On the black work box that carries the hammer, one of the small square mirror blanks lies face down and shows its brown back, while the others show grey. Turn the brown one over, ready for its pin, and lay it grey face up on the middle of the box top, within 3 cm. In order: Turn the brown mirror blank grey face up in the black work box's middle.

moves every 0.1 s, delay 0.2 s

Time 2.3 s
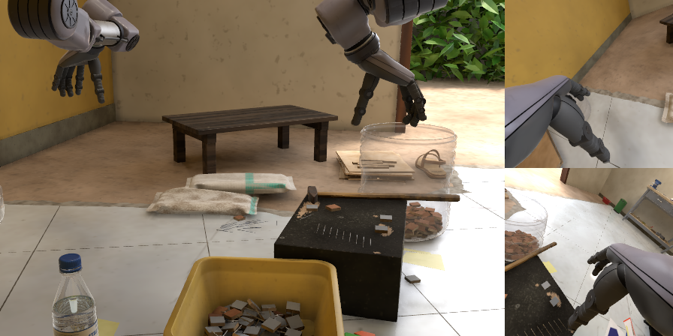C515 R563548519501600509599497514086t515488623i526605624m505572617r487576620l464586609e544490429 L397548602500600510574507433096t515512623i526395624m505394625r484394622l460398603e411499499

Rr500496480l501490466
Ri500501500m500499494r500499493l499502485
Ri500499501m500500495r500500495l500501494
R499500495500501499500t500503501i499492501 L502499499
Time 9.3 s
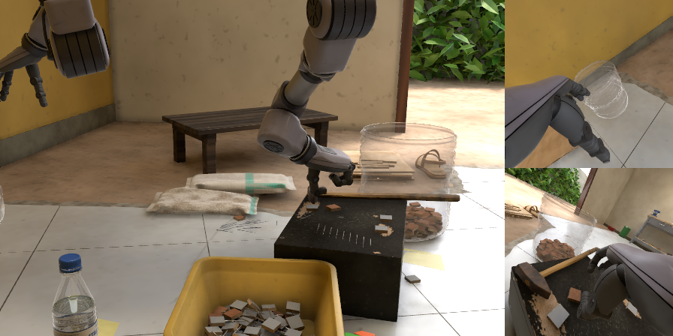C515 R545597558520595526592473527022t516521608i523572610m505543575r489540566l473538560e534499486 L360550594495600508597507476096t515512623i526395624m505394625r484394622l460398603e422515511

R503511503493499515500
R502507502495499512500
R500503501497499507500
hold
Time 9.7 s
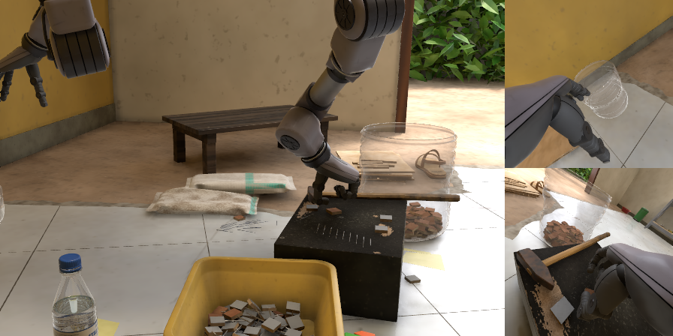C515 R547604558500599515595496530022t516521608i523572610m505543575r489540566l473538560e547498492 L360550594495600508597507476096t515512623i526395624m505394625r484394622l460398603e422515511

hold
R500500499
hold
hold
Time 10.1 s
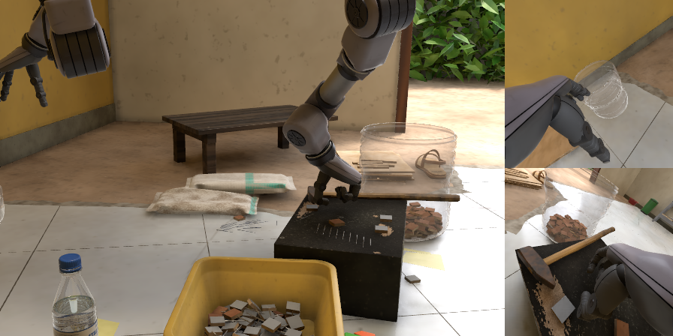C515 R546605558493599513595502531022t516521608i523572610m505543575r489540566l473538560e551497494 L360550594495600508597507476096t515512623i526395624m505394625r484394622l460398603e422515511

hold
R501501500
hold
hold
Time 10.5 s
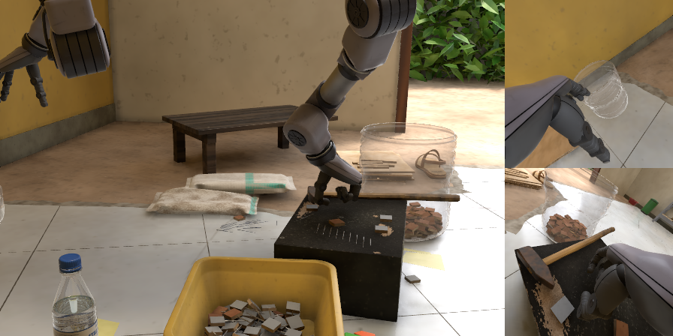C515 R547605558494599513595502531022t516521608i523572610m505543575r489540566l473538560e551497494 L360550594495600508597507476096t515512623i526395624m505394625r484394622l460398603e422515511

hold
R497494485499502492500
R494489468497504484500
R490488453497506480500
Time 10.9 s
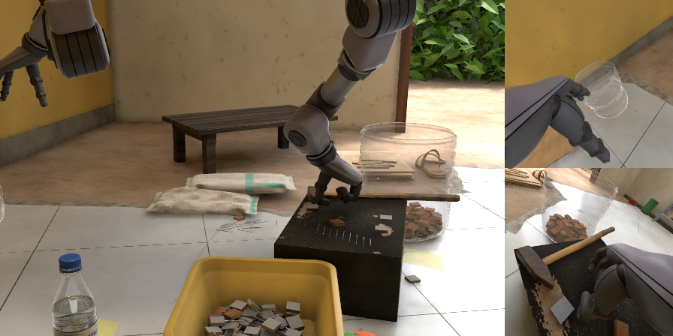C515 R547605558495599512595501531022t516521608i523572610m505543575r489540566l473538560e551497494 L360550594495600508597507476096t515512623i526395624m505394625r484394622l460398603e422515511

R489492449498507483500
R494499457500505496500
R501508473502502511500
R507510487503501518500
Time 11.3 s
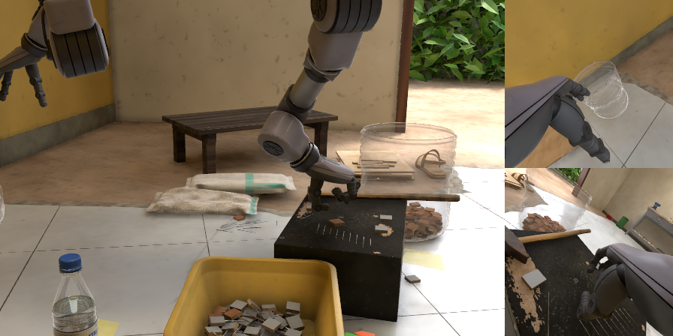C515 R544601539518598508595480523022t516521608i523572610m505543575r489540566l473538560e535496482 L360550593495600508597507476096t515512623i526395624m505394625r484394622l460398603e422515511

R507509496503500517500
R502505500502500511500
R497502499
hold
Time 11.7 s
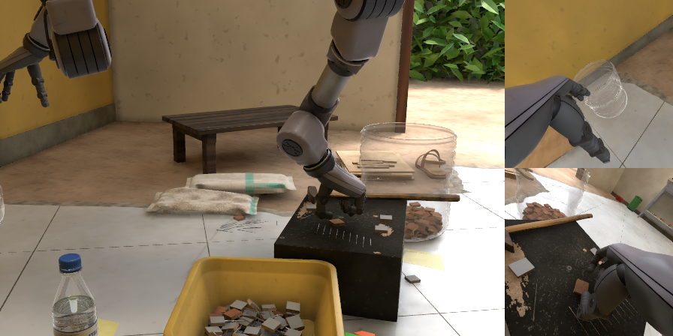C515 R546605534497599512597500522022t516521608i523572610m505543575r489540566l473538560e543491480 L361550594495600508597507476096t515512623i526395624m505394625r484394622l460398603e422515511

hold
hold
hold
R502500501
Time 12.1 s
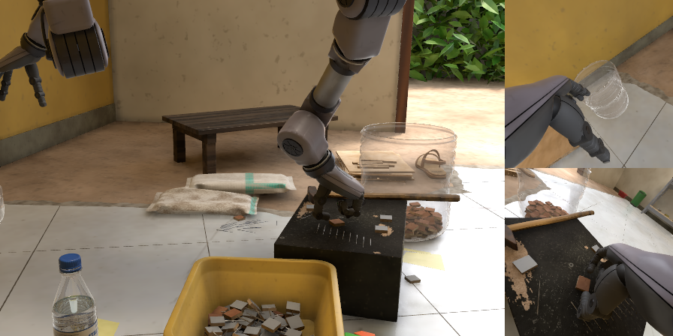C515 R544605534495599512598502522022t516521608i523572610m505543575r489540566l473538560e544490480 L360550594495600508597507476096t515512623i526395624m505394625r484394622l460398603e422515511

R500500501
hold
hold
R501500500
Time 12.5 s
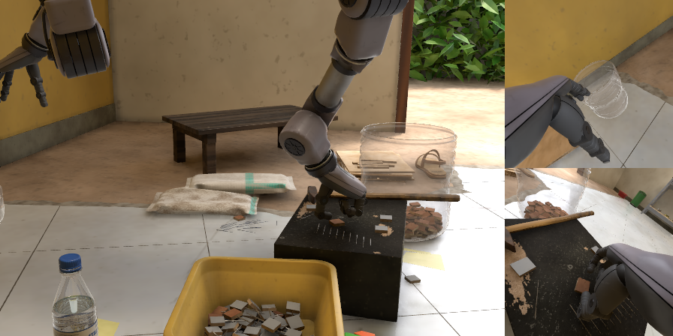C515 R545605534495599512597502522022t516521608i523572610m505543575r489540566l473538560e545490480 L360550594495600508597507476096t515512623i526395624m505394625r484394622l460398603e422515511

hold
hold
R499502499501501500500
R498505499
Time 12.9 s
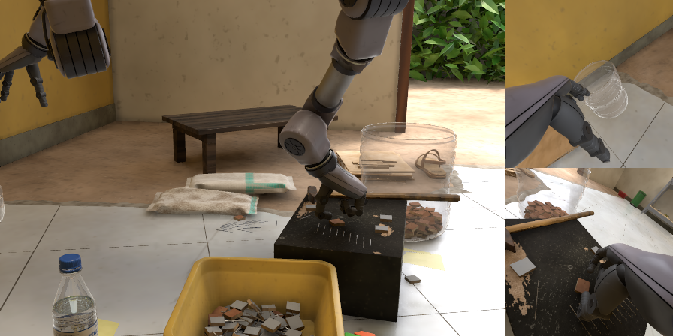C515 R545605534495599512597502522022t516521608i523572610m505543575r489540566l473538560e545490480 L360550594495600508597507476096t515512623i526395624m505394625r484394622l460398603e422515511

R498506499
R500505500
R500505500
R500504500
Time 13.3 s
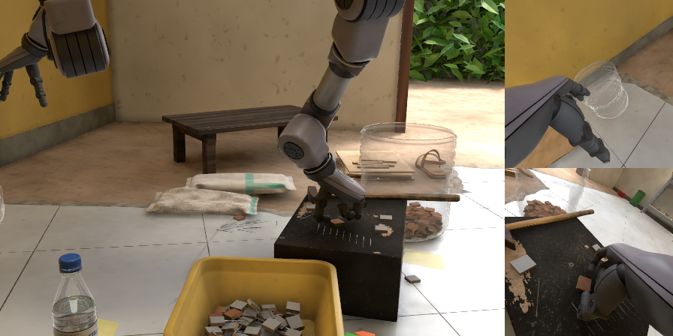C515 R544607534495599513598502521022t516521608i523572610m505543575r489540566l473538560e544491481 L360550594495600508597507476096t515512623i526395624m505394625r484394622l460398603e422515511

R500504500
R500504500
R500504500
R499499500
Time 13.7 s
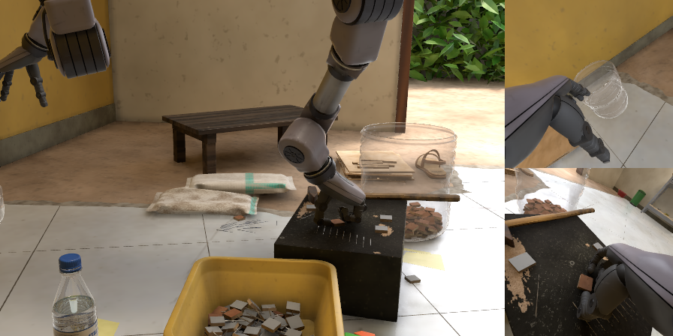C515 R545608534495599513598502521022t516521608i523572609m505543575r489540566l473538560e543492481 L360550594495600508597507476096t515512623i526395624m505394625r484394622l460398603e422515511

hold
hold
hold
hold
